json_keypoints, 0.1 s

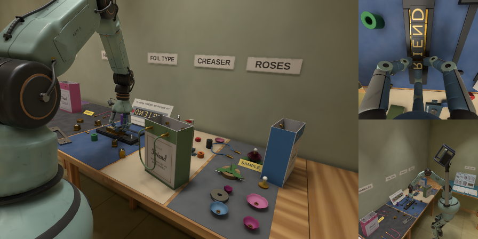R 450 256 51, -6 4 -100, 86 -50 -7, 20, tips 0 -21 146, 17 9 146, -12 7 144. Base. Camera -151 -429 396, 82 49 -31, 53 -85 5
{"arm": {"points": [457.3, 251.1, 171.1, 433.1, 265.5, 52.8, 467.4, 245.8, 50.0], "thumb": [0.0, -21.1, 146.3], "index": [16.7, 8.9, 146.0], "middle": [-11.6, 6.7, 144.3]}, "base": [0.0, 0.0, 0.000]}

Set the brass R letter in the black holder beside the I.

{"arm": {"points": [457.2, 251.1, 168.1, 439.7, 261.8, 49.3, 460.7, 249.7, 47.6], "thumb": [1.0, -8.0, 140.3], "index": [3.7, -6.0, 137.0], "middle": [-6.6, 2.9, 141.4]}, "base": [0.1, -0.1, 0.000]}
